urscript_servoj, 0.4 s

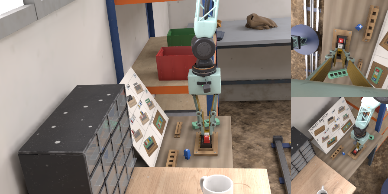R joints -8 39 133 1 8 -83, 577 75 68, 0 0 -100, 100 0 0, 17. Torso joints 160. Camera 501 1430 804, 20 -90 -39, -98 -18 -10
servoj([-0.1356, 0.6777, 2.3254, 0.0153, 0.1386, -1.4491])
rq_move(231)
set_torso([0.160])

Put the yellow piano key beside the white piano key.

servoj([-0.1356, 0.6793, 2.3258, 0.0153, 0.1363, -1.4578])
rq_move(215)
